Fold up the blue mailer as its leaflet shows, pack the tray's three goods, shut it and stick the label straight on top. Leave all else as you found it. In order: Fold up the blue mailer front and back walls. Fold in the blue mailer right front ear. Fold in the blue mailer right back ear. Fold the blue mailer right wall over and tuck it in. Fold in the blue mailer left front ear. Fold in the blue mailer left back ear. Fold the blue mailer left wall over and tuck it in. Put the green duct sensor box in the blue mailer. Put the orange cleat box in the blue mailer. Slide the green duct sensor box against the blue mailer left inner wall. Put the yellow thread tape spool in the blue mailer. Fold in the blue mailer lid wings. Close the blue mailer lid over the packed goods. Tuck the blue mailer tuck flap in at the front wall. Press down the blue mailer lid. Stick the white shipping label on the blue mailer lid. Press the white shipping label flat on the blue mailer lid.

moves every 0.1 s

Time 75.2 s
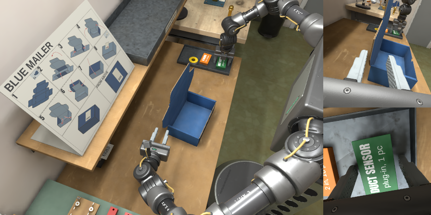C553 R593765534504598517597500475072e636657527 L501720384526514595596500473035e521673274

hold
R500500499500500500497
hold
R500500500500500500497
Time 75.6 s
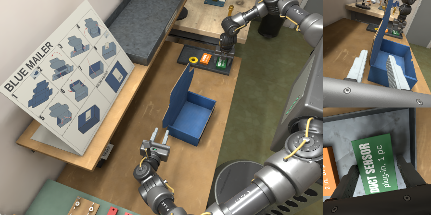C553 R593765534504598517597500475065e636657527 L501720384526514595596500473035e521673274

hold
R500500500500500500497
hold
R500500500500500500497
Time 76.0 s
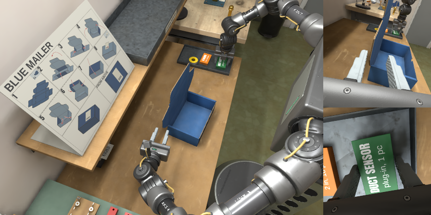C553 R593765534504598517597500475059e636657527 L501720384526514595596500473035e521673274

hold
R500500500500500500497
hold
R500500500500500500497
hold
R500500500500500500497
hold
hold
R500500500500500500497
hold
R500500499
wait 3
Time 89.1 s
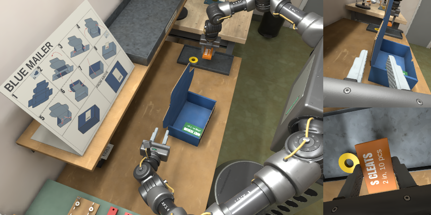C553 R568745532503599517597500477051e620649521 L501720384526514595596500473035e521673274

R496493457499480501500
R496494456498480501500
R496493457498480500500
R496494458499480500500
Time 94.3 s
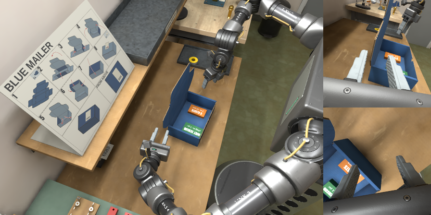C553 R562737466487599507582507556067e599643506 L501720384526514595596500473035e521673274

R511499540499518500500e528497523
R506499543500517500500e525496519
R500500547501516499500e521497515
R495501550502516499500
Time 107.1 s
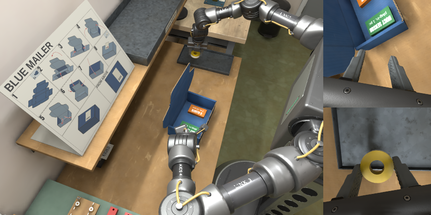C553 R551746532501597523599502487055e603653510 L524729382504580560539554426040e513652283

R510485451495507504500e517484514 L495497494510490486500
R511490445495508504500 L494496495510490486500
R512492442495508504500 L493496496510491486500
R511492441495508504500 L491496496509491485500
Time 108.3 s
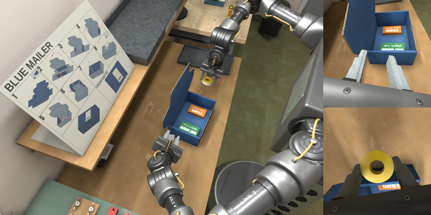C553 R559737467491599509590512459055e599643507 L512724381525542587587531461037e521661270

R485501446500502497500e457490453 L485494504508495483497
R482502448502502495500e457492447 L486495504508495482497
R479503448502501494500e459499442 L486494504509495482500
R477504448503501493500e462497437 L486495504509495483500
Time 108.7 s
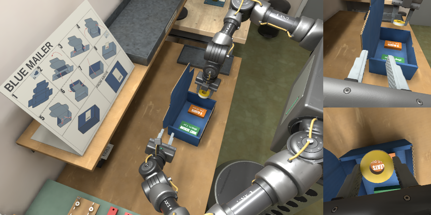C553 R552738446498599511590507457055e583640487 L506722383527526593594513469034e521667272

R476504449503500493500e466497432 L487495503507496486500
R476504450503500494500e472502433 L490497502506497488500
R481503459502500495500e481505446 L493497501504498492500
R487502470502500496500 L496498501503498495500
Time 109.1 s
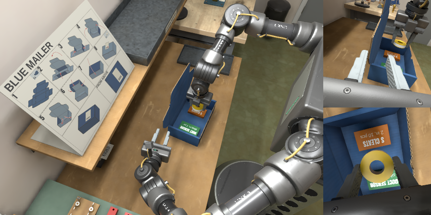C553 R544740428507599515590501457055e572640462 L502721383527515595596501473034e521672273

R493501485501500498500
hold
hold
hold
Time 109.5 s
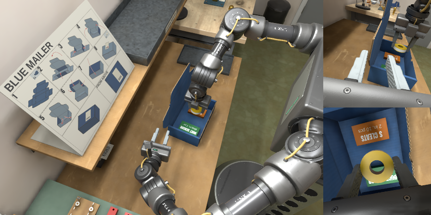C553 R543740426508598516590500457055e570641456 L502720384526514596597500474034e521673273

hold
R500512500
R500525500 L500500500
R500539500
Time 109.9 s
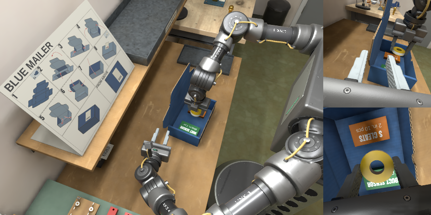C553 R543746426508598516590500457055e570645455 L502720383526514596597500474034e521673273

R499543500
R500539499
R500531499
R500524499
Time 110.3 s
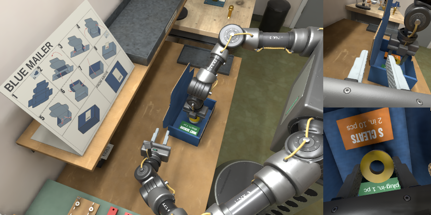C553 R542761425508598516590500457055e569656453 L502720384526514596597500474034e521673273

R500520500500500501510
R500512500
R501505500500500500500
hold
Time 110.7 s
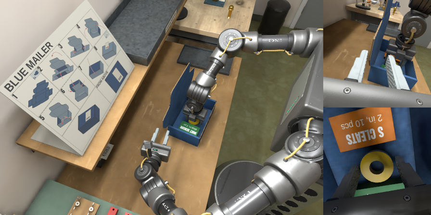C553 R542765425508598516590500457065e570661452 L502720384526514596597500474034e521673273

hold
hold
R500484501
R500467501
R500451500
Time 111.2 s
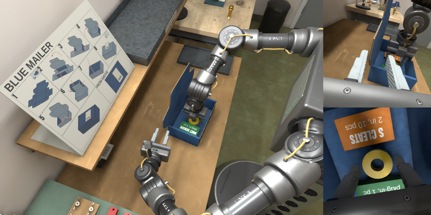C553 R542759426507598516590500457065e570656453 L502720384526514596597500474034e521673273

R501446501
R503450506497500502500e506461524
R507461513494501504497e511461534
R513475522489501507500e521471557
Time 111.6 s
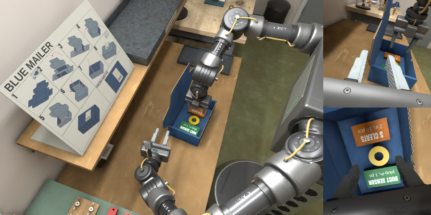C553 R543740428504599512590502457062e572641462 L502720383526514596597500474034e521672274

R518486528485501509497e531486573
R521491532483501511500e541498582
R521492533483501512497e550504581
R521491532482501512500e558507577
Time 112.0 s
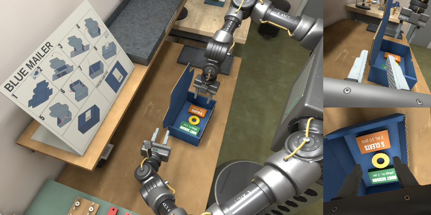C553 R550736438492600495589504455056e586638491 L502720384526514596596500474034e521673273

R520491531482501512497
R519491531483501512500
R520491533483501512497
R519491532483501511500
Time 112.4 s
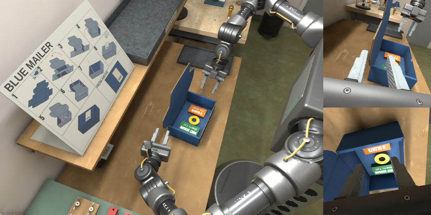C553 R558732452474592469587508452050e613644517 L502720384526514596597500474034e521673273

R517490532483501511497
R512491529483501511500
R507491526482501511497
R500491523482501511500
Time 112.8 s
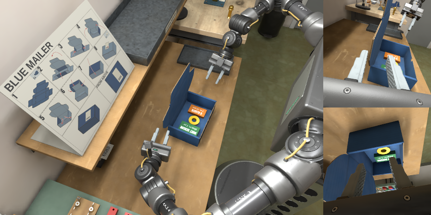C553 R563728463461577450585510449044e640652528 L502720384526514596597501474034e521673273

R495492521482501510497e535515506
R489493518481501510500e522515502
R485493516481501509497
R483494515481501509500
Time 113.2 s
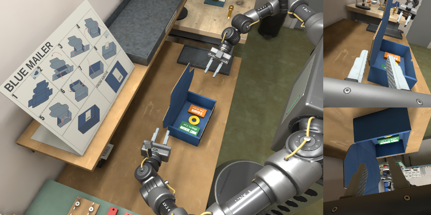C553 R560725470452557433584508446038e650658530 L502720384526514596597501474034e521672274

R482494515481502509497
R482493515481502509500
R483493515481502509500
R483493516481501509500
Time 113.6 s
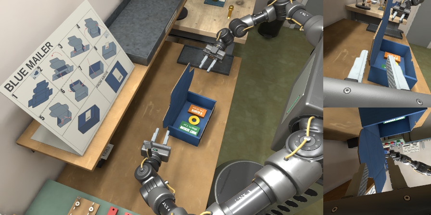C553 R553722477445532423582503443035e650667529 L502720384526514596597500474034e521672274

R484493515483501509500
R490495510489501506500
hold
hold
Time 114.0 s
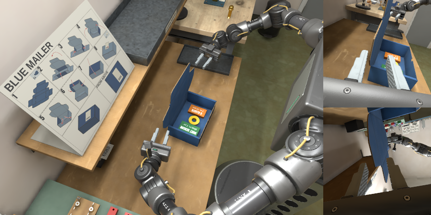C553 R549721481443515419581500442035e649675526 L502720384526514596597500474034e521672274

hold
hold
R491502492500495500495 L501502513500505499496
R482504484500490500500 L502503525500510499500
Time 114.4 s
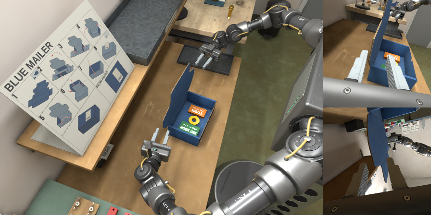C553 R549720481443514419581500442035e647676526 L502720384526514596596500473034e520672275

R475505477500488500500 L503505534500512500500
R475506475500489500490 L504506534500511500490
R480504473500492500500 L509505532500507500500
R486503475 L512503526500504500500
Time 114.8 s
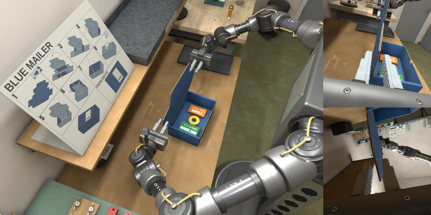C553 R539723470456514411590500456020e631678521 L504722398541513590591500458020e514676290

R493501484 L509502516
hold
hold
R500500500500500500480 L500500500500500500480
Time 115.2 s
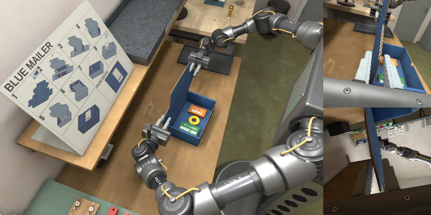C553 R537723466457514411590500457020e629678520 L506723402542513590590500457020e514677293

hold
hold
hold
hold
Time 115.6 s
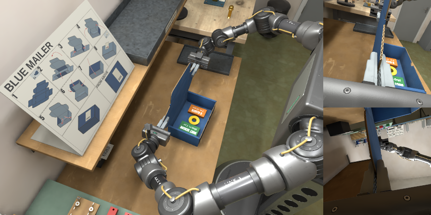C553 R537723466457514411590500457002e629679520 L506723402542513590590500457002e514677293

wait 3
R500500500500501500500 L500499500500499500500
R501500499500508500500 L502499499500492500500
R503500497500516500500 L504499499500484500500
R506500496500520500500 L507499498500480500500e512502473
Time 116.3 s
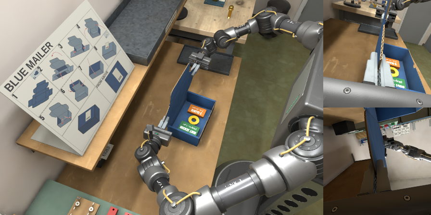C553 R537723466448514415585500448002e634680521 L506723402533514593594500467002e516678288

R506500495500521500500e534507507 L507499498500479500500e512504476
R504500496500521500500 L506500499500478500500
R504500496499521500500 L505500500500479500500
R503500495499521500500 L505500501500479500500
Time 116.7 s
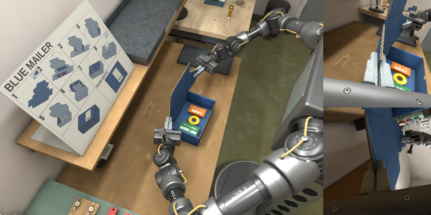C553 R539723465427514433567500426002e646683523 L509723401505514599600500495002e520680280

R503500495499521500500 L506500501500479500500
R503500495500521500500 L506500502500479500500
R503500495500521500500 L506500502500479500500
R502500494500521500500 L505500502500479500500
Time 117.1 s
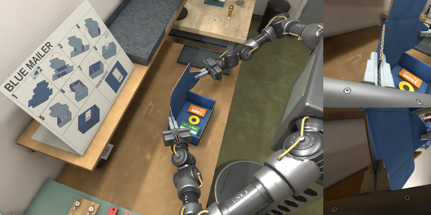C553 R540723463411514457543500410002e653689522 L511723402477514596597500524002e525686278

R501500494500521501500e500524487 L505500503501479500500
R500500494500520501500 L504499503501480500500
R500500494500520501500 L504500504501480500500e514540525
R500500494500520501500 L504500504500480500500
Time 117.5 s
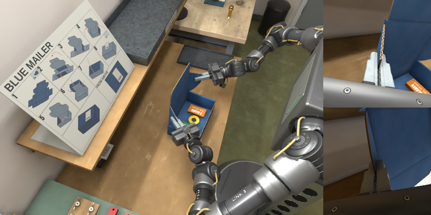C553 R541723461402514485516501401002e652700515 L513723402450514586586500550002e530700284

R501500495499518501511 L505500503500482500511
R503500500499504501500 L503499498501495500500
R505499505500490501524 L500499493501510500524
R507498508501481501500 L498498490500519501500
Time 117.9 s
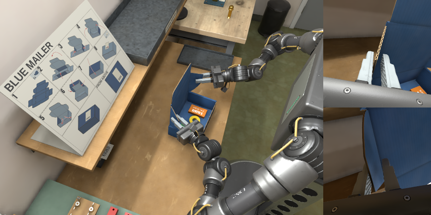C553 R542723460401514497503500400020e653705512 L514723402440514579580500561015e533706287

R508499507500478500508 L498499488500522500512
R510499510500478500500 L498499485500522499500
R512498514500478499506 L496498482500522499506
R513498518500478499500 L495498479500522500500
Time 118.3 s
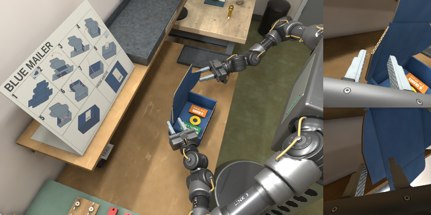C553 R546722465407514466534501406040e659690521 L512722396467513593594500533040e528688274

R513497520500478500500e507468514 L492498478500522500500
R510497521499479500500 L490498478500522500500
R505497522499479501518 L486498482501522500518
R489499522497480503500 L477499495504521499500e487491513
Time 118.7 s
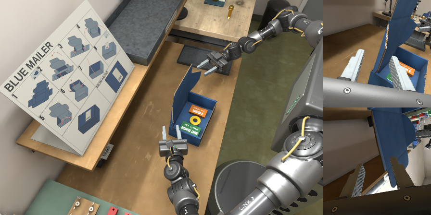C553 R549721472418513444557500418047e660680526 L510721389492513599600500508047e527677268

R473500521495480505521 L466500509507520498521
R462501519493481505500 L461502518508519498500
R461502516493481505500 L463502521508518498500
R472501499495483504500 L484501522505517499500
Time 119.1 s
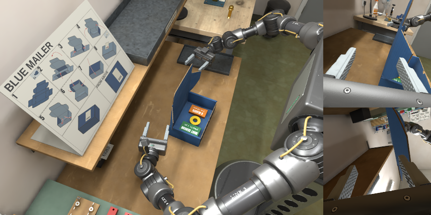C553 R539721480436504424577499436075e640684521 L497721392519504598598499481075e519681283

R486499480498485502500 L507499523503515500500
R500498470500488501500 L523498519501512500500
R507498470500491500500 L529499514500509500500
R510501470500494500500 L530499511500506500500
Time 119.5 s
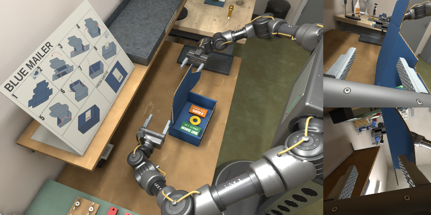C553 R535721472453500412588499453075e629685517 L501721401539500592592499461075e516683293

R509500471500496500500 L528500511500504500500
R506500470500497500500 L527500513
R503499470500499500487 L526499516500501501487
R499499469500500501500 L524500519e497500509
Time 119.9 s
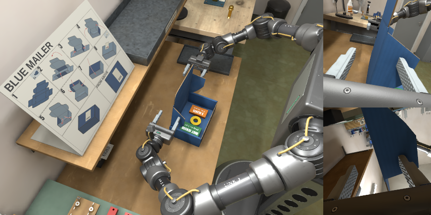C553 R537721460457500410590499457075e630685517 L511721406542500591591499458070e515683294

R497500470501500502475 L522500521501500502481
R494500470501500503500 L519501523502500503500
R492501473502500503500e489501494 L516501523502500504500
R494501481501500503500e491500496 L511501517
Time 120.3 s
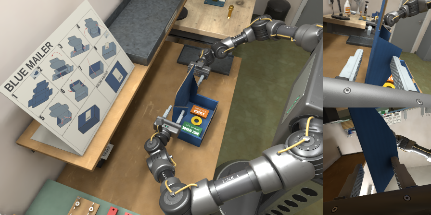C553 R535722449457500410590503457050e627687515 L519721414543500590590503457051e514684299

L505500507
R500500499
hold
hold
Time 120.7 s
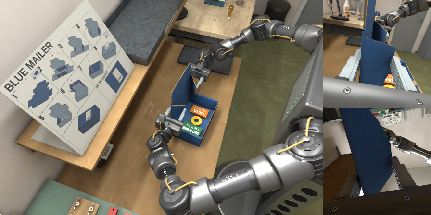C553 R535722447457500410590504457050e625687515 L520722416543500590590504457051e514685300

hold
R504502498503501505494 L504501498503500505494
R508504496505501510489 L509503496505500511489
R513505494507500515500 L513506494508500516500
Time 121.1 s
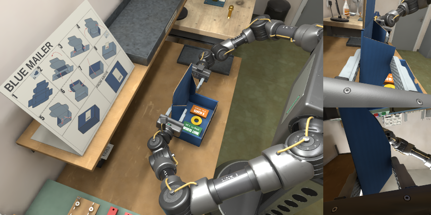C553 R536722446457500410590509457049e626687515 L521722415543500590590509457051e514685299

R514507493509500518500 L514507494509500518500
R515508493510500519497 L514509493509499519497
R514510493509500519500 L514509494509499519496
R514511494509500519497 L513511494509500519500
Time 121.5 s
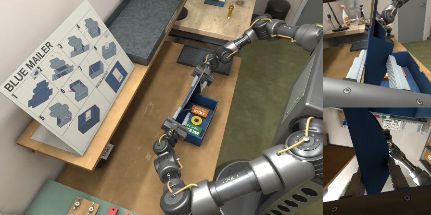C553 R541724444457500410585535459037e629687516 L526724413542500591585535460037e515685297

R513512494509500519496 L513512494509500519496e501502501
R513514494510500519500 L512513494510500519500e501502502
R512515495510500519500 L512514494509500519500
R510515495509500519500 L510515495509500519500
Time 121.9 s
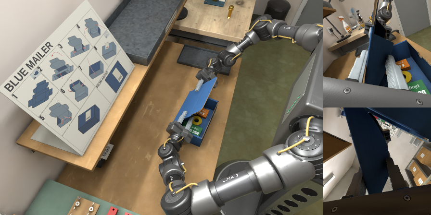C553 R547730441457500410570563467034e630687516 L532730410543500590570563467033e516686298

R510515497509500519500 L509515496509500518500
R511514505508500516500 L507513497508500515500
R514510516506500512506 L505510498506500512500
R519504533504500506500 L504505499504500507500
